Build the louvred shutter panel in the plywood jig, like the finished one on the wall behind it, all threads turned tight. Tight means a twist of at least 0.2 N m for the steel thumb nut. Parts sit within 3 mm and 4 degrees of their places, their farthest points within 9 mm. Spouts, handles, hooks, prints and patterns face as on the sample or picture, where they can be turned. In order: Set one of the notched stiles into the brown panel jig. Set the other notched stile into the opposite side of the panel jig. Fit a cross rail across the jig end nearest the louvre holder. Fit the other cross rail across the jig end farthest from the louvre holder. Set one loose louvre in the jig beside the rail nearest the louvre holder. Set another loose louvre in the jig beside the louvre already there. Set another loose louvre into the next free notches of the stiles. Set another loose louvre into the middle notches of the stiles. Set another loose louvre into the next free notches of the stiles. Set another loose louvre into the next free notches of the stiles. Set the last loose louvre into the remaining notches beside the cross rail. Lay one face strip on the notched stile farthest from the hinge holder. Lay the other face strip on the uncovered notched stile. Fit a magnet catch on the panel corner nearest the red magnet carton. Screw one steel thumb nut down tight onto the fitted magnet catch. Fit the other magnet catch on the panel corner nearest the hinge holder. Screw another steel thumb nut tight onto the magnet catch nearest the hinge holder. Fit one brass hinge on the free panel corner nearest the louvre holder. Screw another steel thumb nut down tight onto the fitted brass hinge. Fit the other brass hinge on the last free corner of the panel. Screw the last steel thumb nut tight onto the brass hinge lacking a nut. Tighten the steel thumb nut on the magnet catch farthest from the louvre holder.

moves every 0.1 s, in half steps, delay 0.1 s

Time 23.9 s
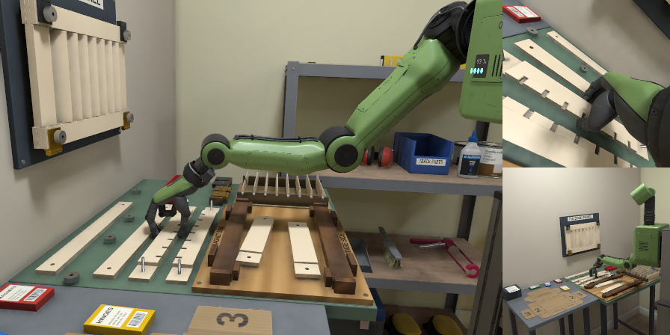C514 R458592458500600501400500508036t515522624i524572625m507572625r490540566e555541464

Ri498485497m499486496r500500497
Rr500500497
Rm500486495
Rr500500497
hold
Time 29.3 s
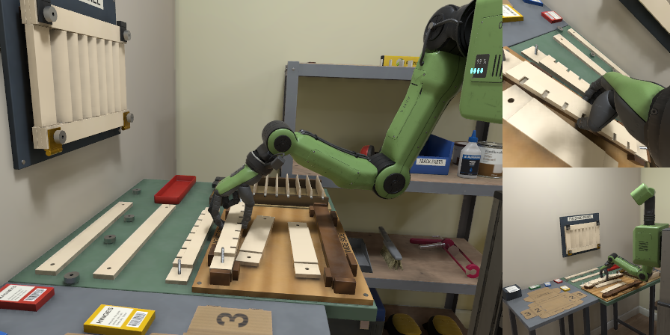C514 R495584455505600501400505507034t514522624i523571625m506571625r490543556e585557469

Rt500498500i499502500m500502500
Rt500497500i500503500m500503500
Rt500497500i500504500m500504500
Rt500493500i500506500m500506500r500498504
Rt500495500i500504500r500499505
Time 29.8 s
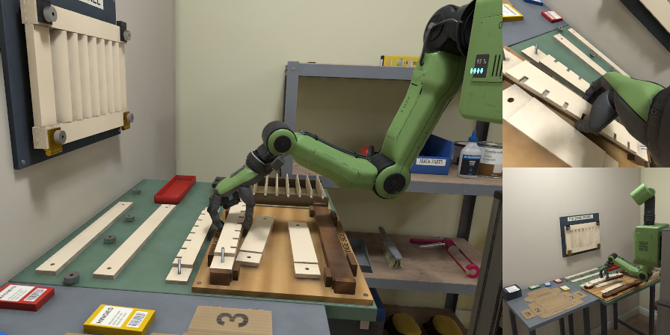C514 R495585455505600501400505507043t514518624i523576625m506576625r490543556e585557469

Rt501497500r500499505
Ri501501500r500499506
Rr500499505
Rr500499504
hold
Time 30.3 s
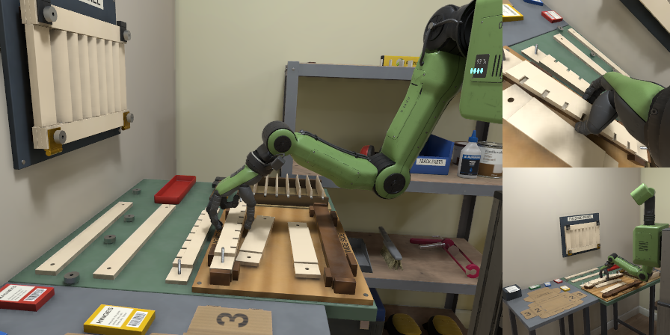C514 R495585455505600501400505507051t515514624i524579625m506579625r490541565e585557469

hold
R500486500t500501500
R500472500
R500464500
R500462500502500501500
R500476500
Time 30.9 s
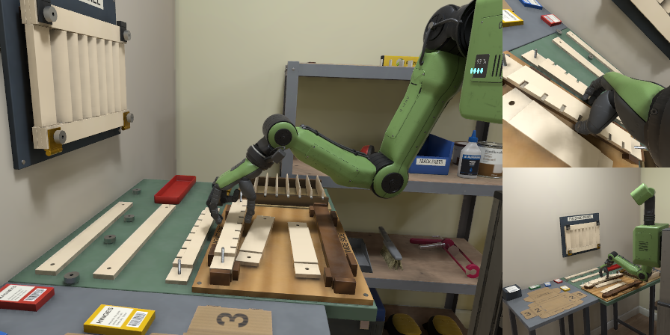C514 R495580455505600501400505507050t515514624i524579625m506579625r490540566e584556469

R500492500
hold
hold
Rt504502501i500504500m500501500
Rt529517499i501520498m500512502r500499507
Rt550540486i502540491m500538500r498508533
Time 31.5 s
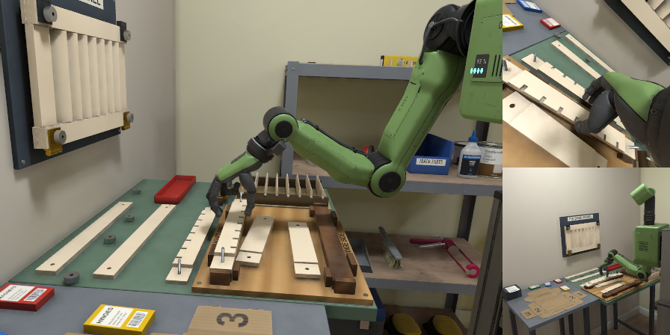C514 R495577455505600502400504507050t518516625i524582625m506580625r490540566e583556469

Rt548559468i502553476m499558488r495549553
Rt519567456i502541475m498555477r492593531
Rt491554461i501521483m498534478r493591500
Rt483531478i500509491r498554481
Rt488511493i500502498m500503497
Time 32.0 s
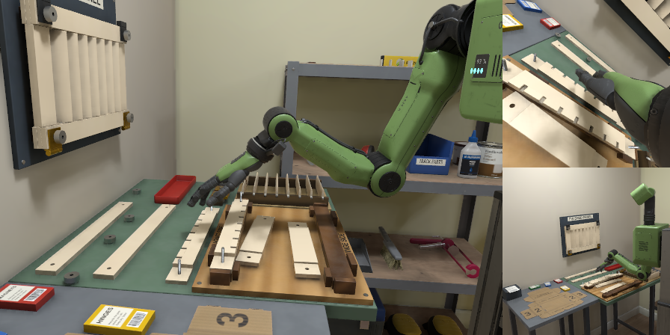C514 R495577455505600502400505507032t565597578i527640600m504649606r482633609e583556469

Rt496497506i501495506m500481514r501497502
Rt494488514i502481517m500423519r504446518
Rt487482517i502475519m501394482r507404493
Rt477481513i502481513m501417445r507411452
Rt481487507i501489506r505454443
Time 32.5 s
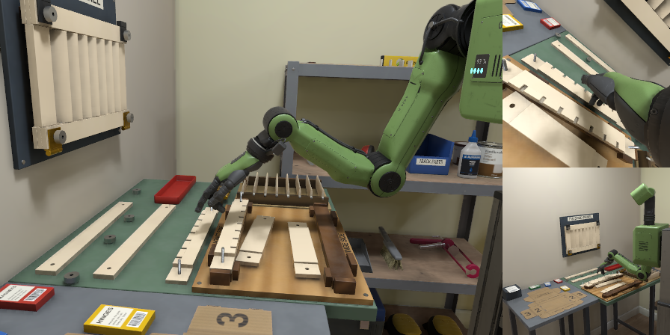C514 R495577455505600502400505507000t547589591i529621616m505554608r487560612e583556469

Rt490495500i500491504
Rt497497500m500500493
Rt500498500m500501495r500501494
R498500499499502496500
R494502500500504487500
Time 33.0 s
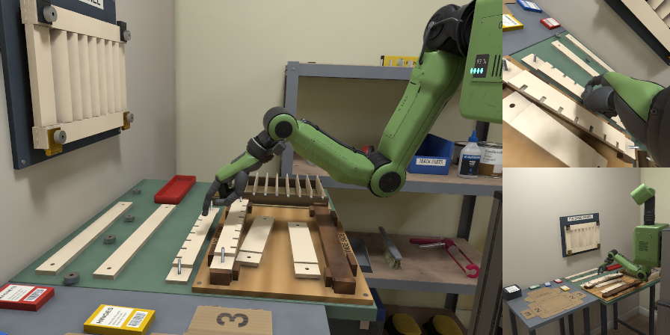C514 R495577455505600502400505507000t533579594i529610621m505540565r490537561e583556469

R491506501500506479500
R489508503500508473500
R491508503502510469500
R495508503502510469500
R499508502502510469500
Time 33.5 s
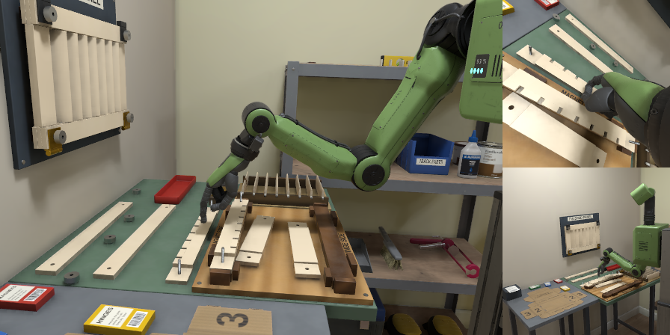C514 R494578456528596501405527514000t533578594i529610621m505540564r490538559e572552467

R499508502502510469500
R501506503500510473500
R503504503501506477500
R504502501500504485500
R502500501
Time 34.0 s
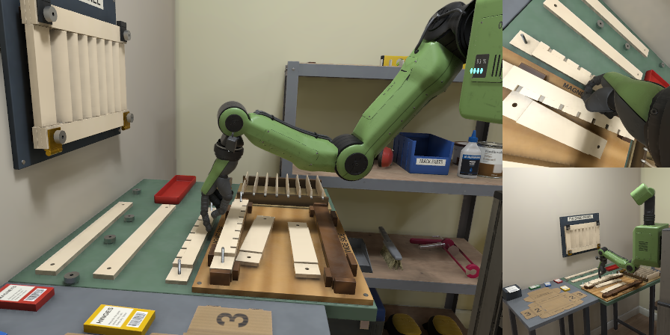C514 R495580456551586498416550521000t533578594i529610621m505540564r490538559e561545464

hold
hold
R499510502
R501520503
R502520501
R500512500
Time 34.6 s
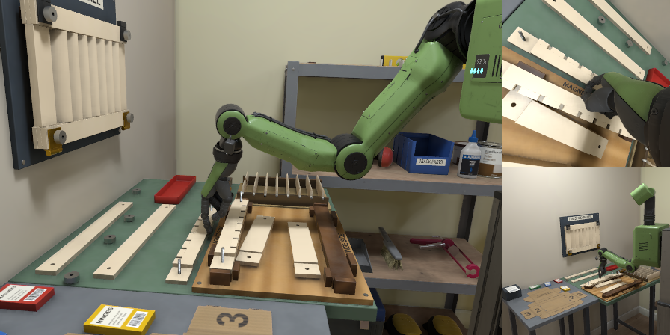C514 R495582456552586498417551522000t533578594i529610621m505540564r490538559e561545464

R500506500
hold
Ri500501500
hold
hold
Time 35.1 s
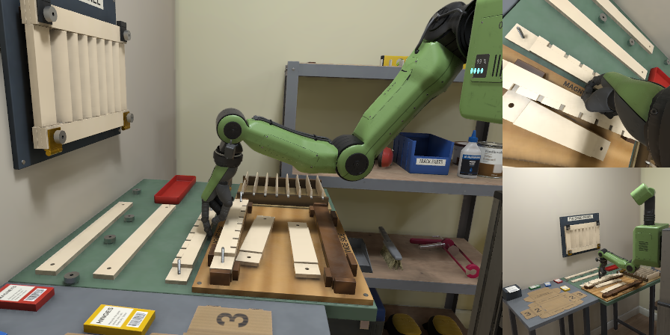C514 R495584456551586498417551522000t533578594i529610621m505540564r490538559e561546464

hold
R498500499
R494500500
R487500500
R484500499
R487498500i500501499
R492494499
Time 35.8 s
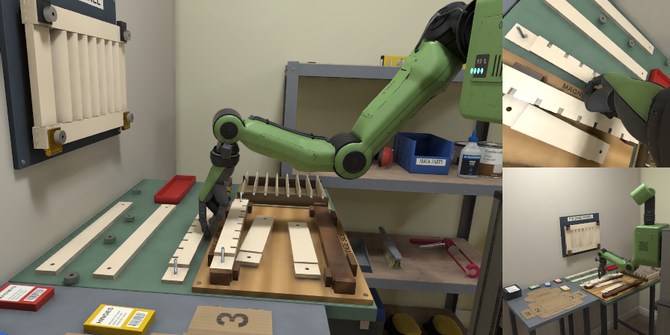C514 R493584456552586498417551522000t533578594i529609622m505540564r490538559e559544464

R497482501
R500470500
R502468501
R503472499
R503484499
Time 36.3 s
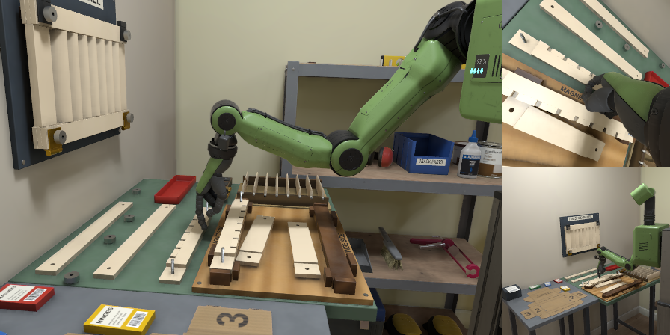C514 R492578456551586498417550522000t533578594i529610621m505540564r490538559e558543464

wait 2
R500500500
Rt500493508i499499501m500499505
Rt497471524i497498502m500501524r500500501
Rt491443531i496495503m500526553r500501503
Rt485423521i496495503m501559554r500501504
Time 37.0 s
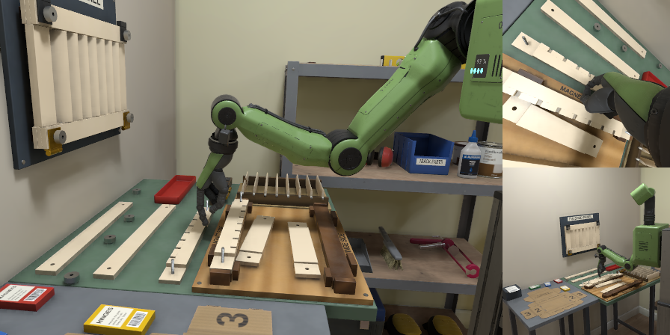C514 R492576456552586498417551522000t533570604i528610622m505538572r490538559e557542464

Rt486441507i498498501m501557534r500501504
Rt490463496m501538508r500502504
Rt495484496m501518500
Rt498493498
hold
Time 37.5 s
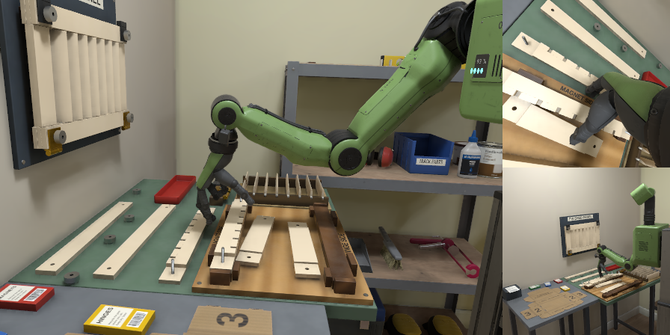C514 R492576456552586498417551522096t516490624i524602625m506601625r490540565e557542464

Ri500504499
hold
R498498499499500502500t500509502i500497500m500497500
R487488500499498508500t500516502i500487501m500489500
R475476500499496516500t500515501i500487501m500489500
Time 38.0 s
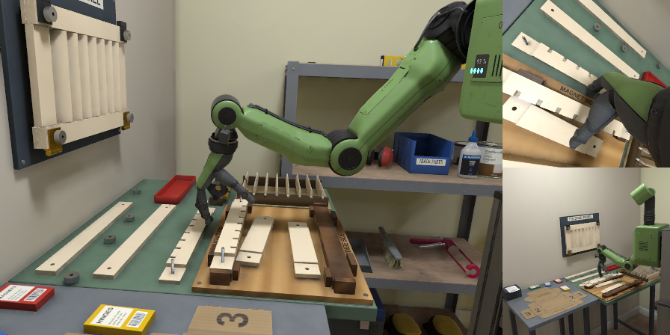C514 R492576456551586498416550522096t515490624i524604625m507605626r490540566e557542464

R465468499498494525500t500510500i500489500m500489500
R458468499498494531500t500509500i500490500m500489500
R454478500500492534500t500511500i500490500m500488500
R456496500500492534500i500491500m500488500
R464522501500492532500t500502500i500496500m500495500
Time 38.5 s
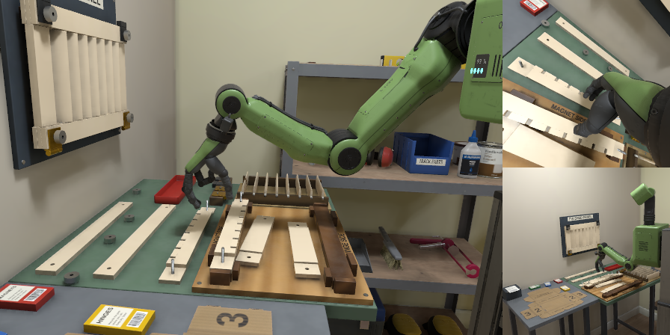C514 R482570456530595500406529517060t515510625i524584626m506586626r490540566e557543465

R473542500500492527500t500502500i500497500m500496500
R479556500500492525500t500504499i500497499m500497499
R484560499499494523500t500501500i500499500m500498500
R489550501499494516500
R494536500500496513500t500499500i500501500
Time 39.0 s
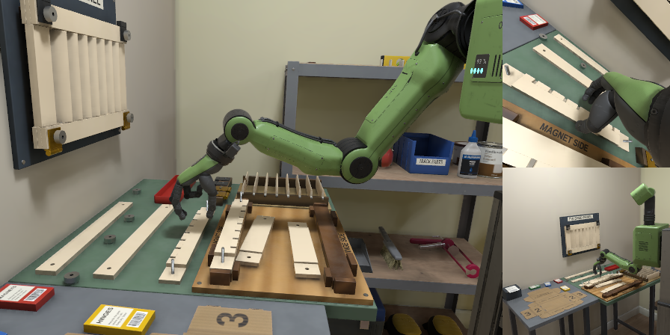C514 R473581457505600501401505510046t515517624i524577625m506578625r490540566e565548467

R498520499
hold
R500500500
R500500500500500500500
R500502500
R499514502
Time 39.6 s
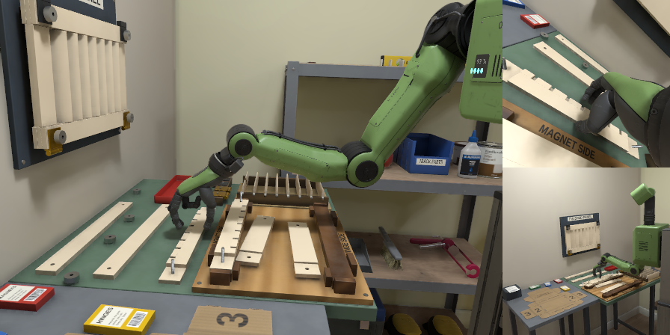C514 R472586457499600501400499508048t515516624i524578625m506578626r490540566e568550467

R499528502
R497530501
R500524500
hold
hold
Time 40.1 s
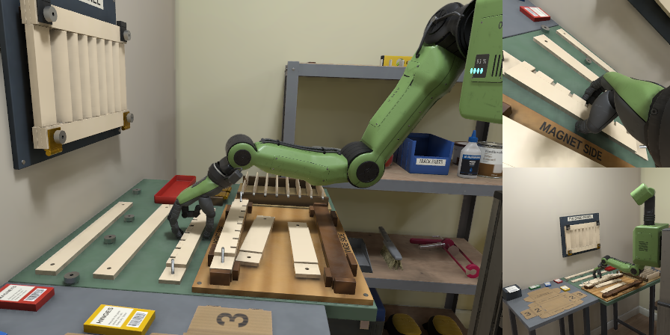C514 R472592457500600501400500508048t515516624i524578625m506578626r490540566e569550467

hold
R500500500500500500500
Rt500504500i500496500m500495500
Rt500505500i500495500m500494500
Rt500505500i500495500m500494500
Rt500505500i500495500m500494500
Rt500501500i500495500m500499500
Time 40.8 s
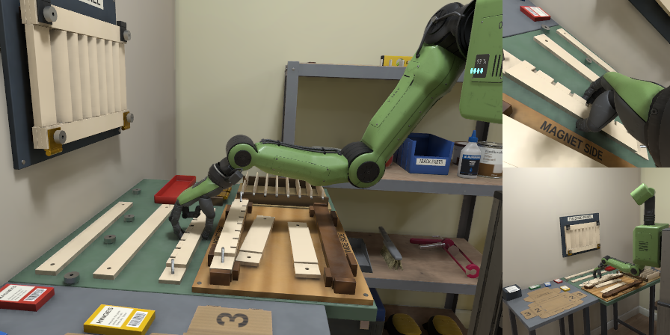C514 R472592457500600501400499508039t515519625i524574625m506573626r490540566e569550467

Ri500499500m500498499
Rt501512498i499496499m500494498r500500499
Rt502524494i499491498m499489496r500500497
Rt502530491i499487497m499486495
Rr500500497
Rt502529491i498485496m500484494r500500497
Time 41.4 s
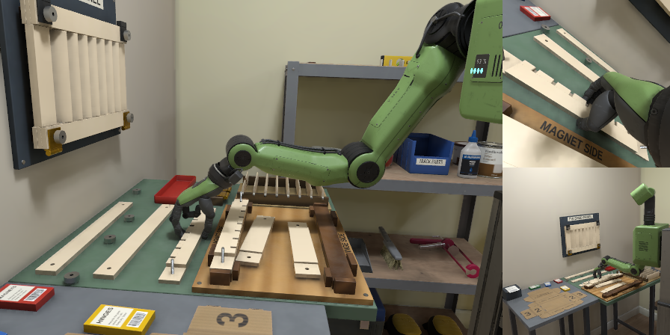C514 R472592457500600501400499508034t515522624i524571625m506571625r490540563e569550467

hold
Rm499484495r500500497
R498498499
R499488497m499485495r500501497
R501470498
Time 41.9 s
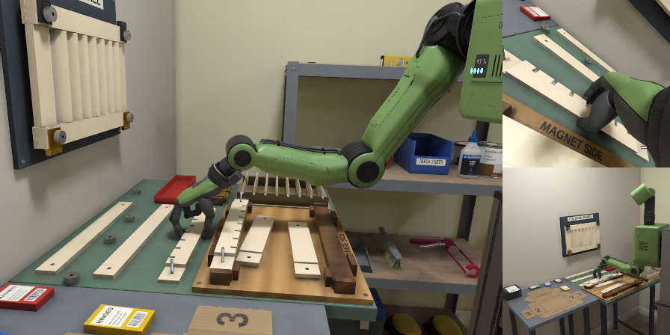C514 R472592457500600501400500508034t515522624i523571625m506571626r490540559e569550467

R500444500
R500422500502502501500r500501499
R500402500500504500500
R500398500
R500414500500504500500r499501499
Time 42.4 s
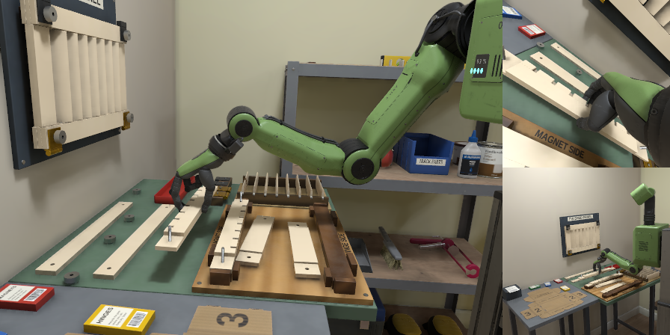C514 R472573457499600501400499510034t515522624i523571625m506571626r490542557e566548467

R500438500
R500466500
hold
hold
hold
B497500504
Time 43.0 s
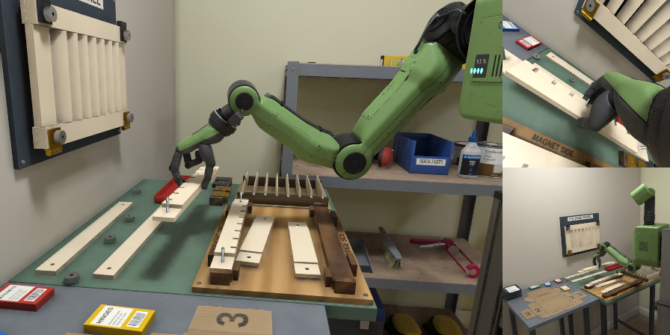C514 R472562457499600502401499511034t515522624i523571625m506571626r489543556e561545468

B489500514
B477499530
R505496497 B466499546
R508494496 B457498557
B451497565
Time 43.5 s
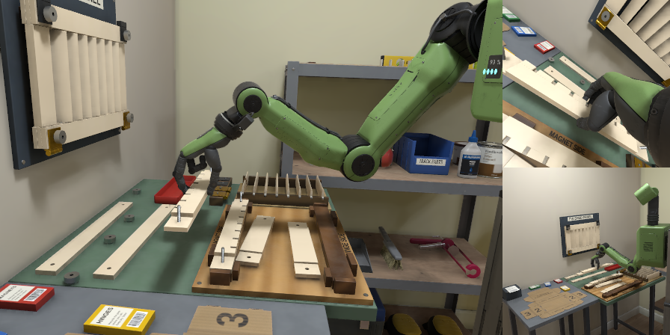C514 R477562445499600501400499503034t515522624i523571625m506571626r489543556e566545463

R502498501 B447497570
B447497569
B450497566
B455497560
B463498548
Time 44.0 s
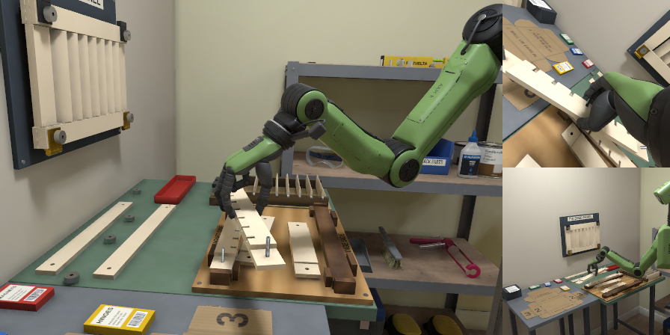C514 R504562413499600501403499477034t515522624i523571625m506571626r489543556e585545452

B474499533
B485499518
R496502499
R496502499
Rt501528491
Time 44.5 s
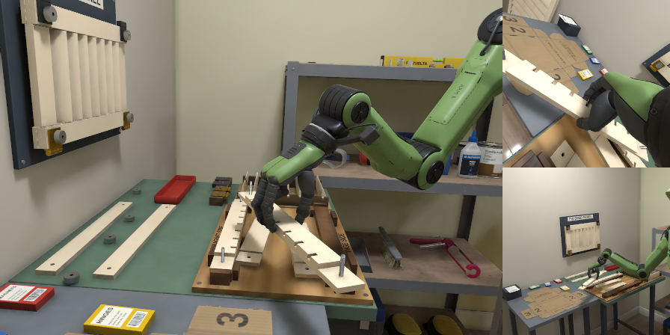C514 R518562401498600501406499467034t515522624i523571625m506571626r489543556e594545450

hold
hold
R515498524500506500500
R529500547500512500500
R541500568499518502500
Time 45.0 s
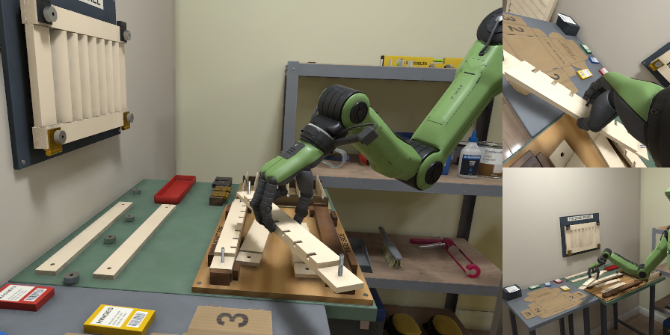C514 R518562403499600501405499469034t514522624i523571625m506571626r489543556e594546451

R551498582499522504500
R558500588499522502500
R556500587501522503500
R555500585503520503500
R555502585504518506500
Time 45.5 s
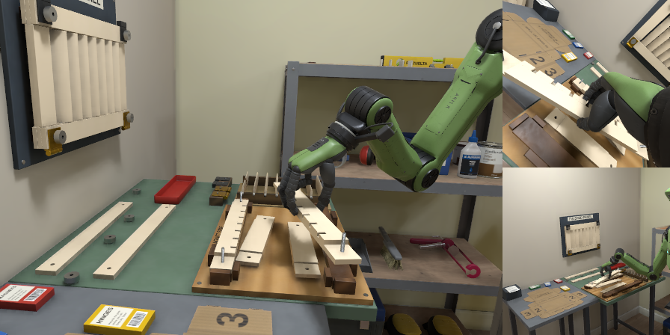C514 R532562424496600501401496487034t514522624i523571625m506571626r489543556e603552472

R553508584504516506500
R549516577505514504500
R539534556503510499500
R526550538501508496500
R519558527498508493500
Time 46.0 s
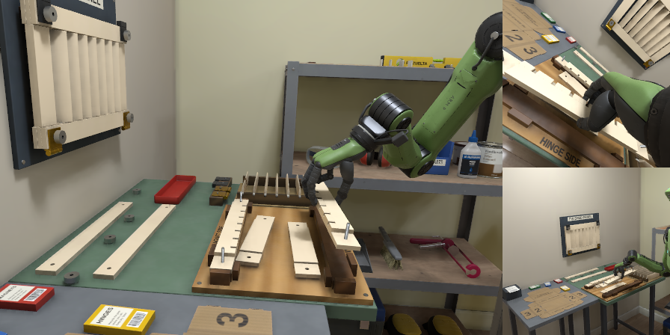C514 R545566445493600505400492501034t514522624i523571625m506571626r489543556e614550497

R516558522498506493500
R513548519497504495500
R508534513497504497500
R504518506
hold
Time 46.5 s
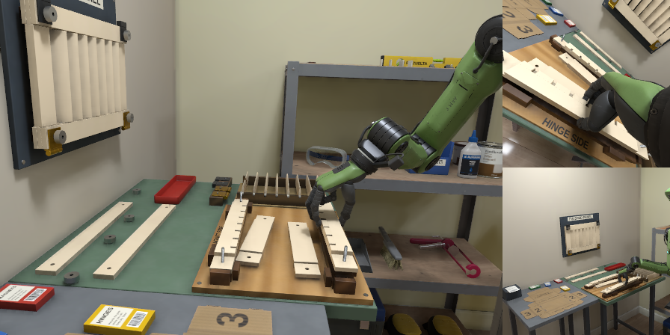C514 R550580450497600503400497506034t514522624i523571625m506571626r489543556e621548505

hold
hold
R498506499498502499500
R496514499499504497500
R501514498
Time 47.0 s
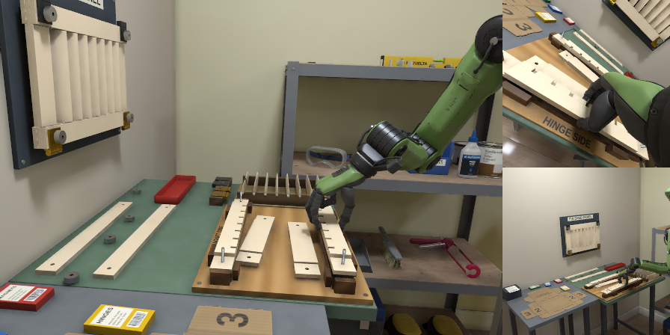C514 R549582451498600502400498508034t514522624i523571625m506571626r489543556e621549505

R505510497499500497500
R506510500
R504510501
hold
hold
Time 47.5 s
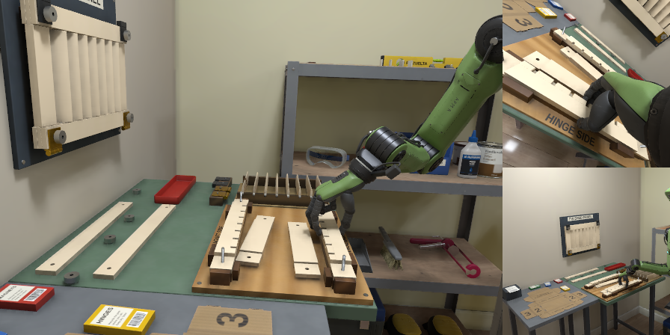C514 R550585451500600501400499508034t514522624i523571625m506571626r489543556e623549504

R501502498501500498500t502522494i499489497m500489496
Rt501508499i500496499m500496499
Rt500499500i500501500m500501500
Rt500498500i500502500m500502500
Rt500497500i500503500m500503500
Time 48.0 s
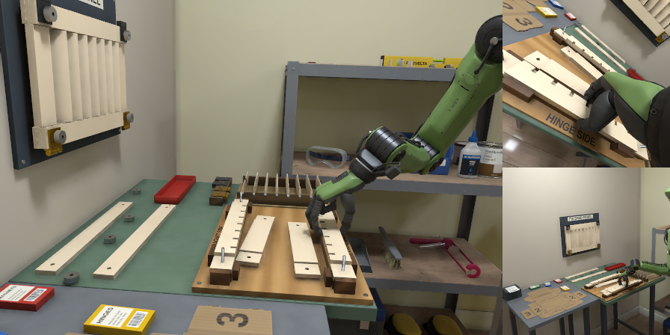C514 R550585450500600501400500508037t514520624i523572625m506572626r489543556e623549504

Rt500496500i500504500m500504500
Rt500494500i500507500m500507500r500498504
Rt500496500i500504500m500505500r500499505
Rr500500506
Rr501499506
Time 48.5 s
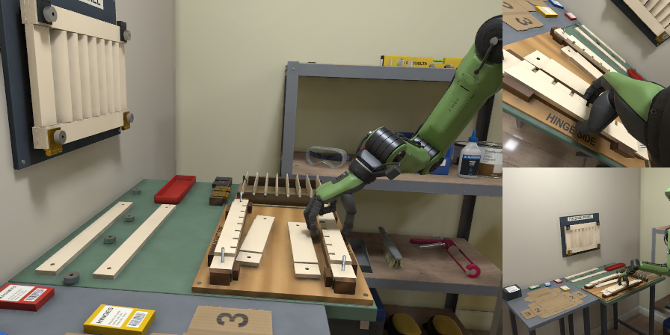C514 R550585450500600502400500508050t514514624i523579625m506579626r489542560e623550504

Rt501500500
Rr500499503
hold
Rr500500501
Ri500501500
R500496500
R500486500499500502500
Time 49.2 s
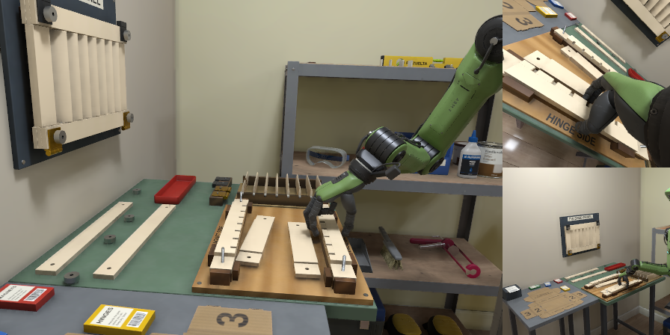C514 R550585450500600502400500508051t515514624i523579625m506580626r490540566e623550504

R500474500501500504500
R502466501
R502462501503500505500
R500474500501500503500
hold
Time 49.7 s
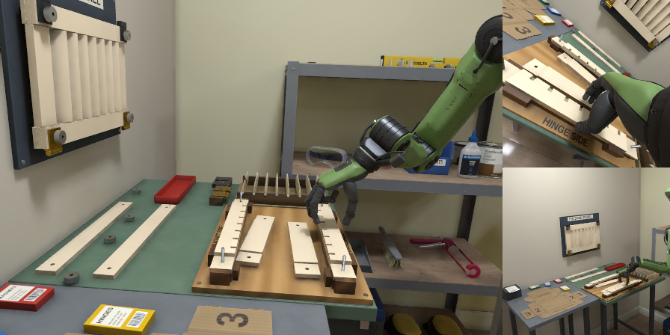C514 R550577451497600503400496508051t515514624i523580625m506580626r490540566e621548505

hold
hold
Rt504503501i501504500
Rt529518498i501516499m500511501r500499507
Rt550540486i502538492m500535500r498508534
Rt548559468i502552478m499556489r495549553
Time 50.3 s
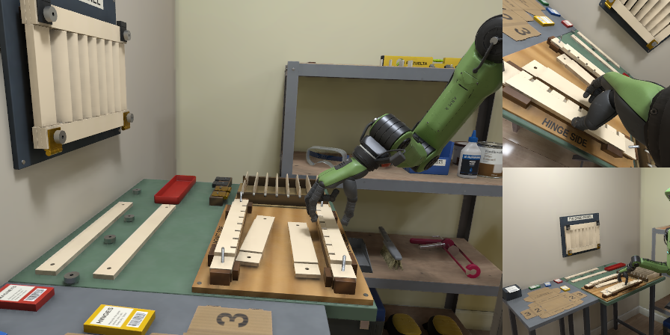C514 R550577450497600503400497508050t534523625i524590625m506586627r490539571e620548505

Rt519567456i502541477m498557477r492593531
Rt490553463i501524482m498537477r493594495
Rt484530478i501511490m499517486r498557476
Rt490511493i500503496m500504496
Rt497497505i501493507m500481514r501495504
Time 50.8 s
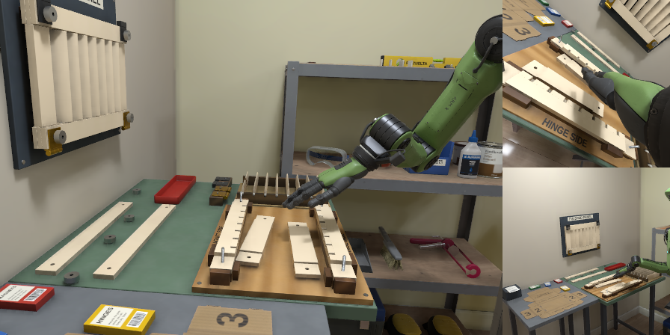C514 R550577450497600503400497508031t559601575i527643598m504652603r482642600e620548505

Rt493488514i502485513m500423520r503446523
Rt485482517i502474519m501394483r507403499
Rt476482512i502480513m501417445r507410456
Rt482487508i501487507m501465444r502450442
Rt490497499i500492504m500496472r501489464
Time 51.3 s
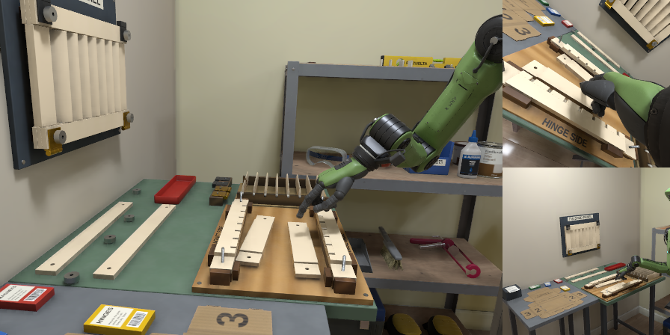C514 R550577450497600503400497508000t538583594i529617618m505540580r489539584e620548505

Rt497497501m500500492r501500489
Rt500498500r500501494
R490490499499500502500
R472474497500502506500t500499500
R446466497501504509500
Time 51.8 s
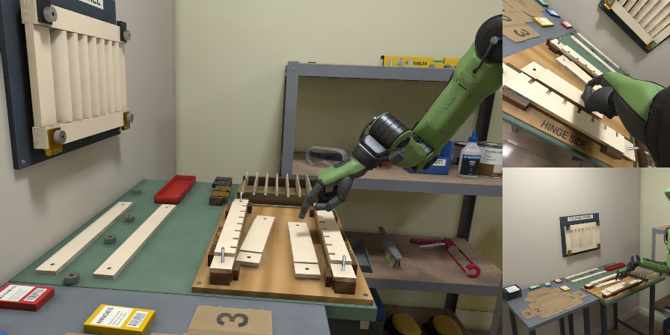C514 R549575450495600503400495509000t533578595i529610621m505540564r490537559e619548505

R422470500501508509500
R407482502501510509500
R402496504500512506500
R414516506497510503500
R439538506497508497500
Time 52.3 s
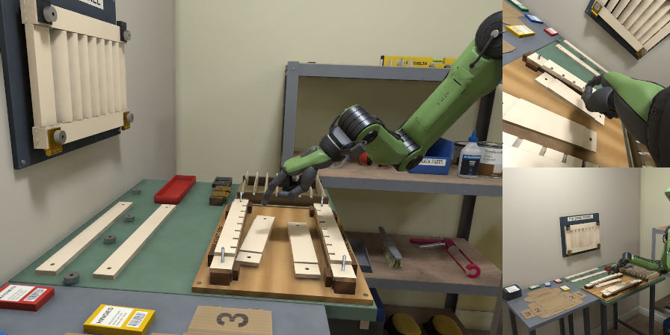C514 R526571451489599504402489517000t532579594i529610621m505540564r490537559e606546498

R462544507497506495500
R475538505497504495500
R487524502
R495510503
R499502502
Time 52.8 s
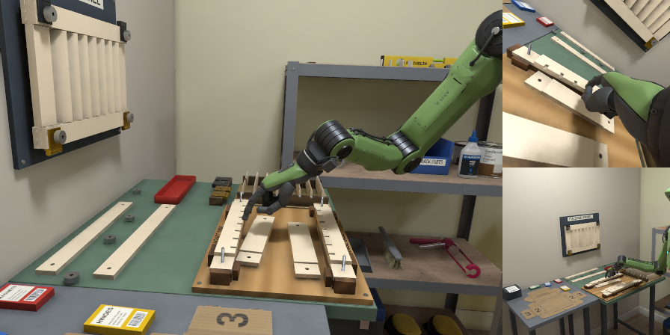C514 R518580452493600503403493521000t532579594i529610621m505540564r490537559e602547492

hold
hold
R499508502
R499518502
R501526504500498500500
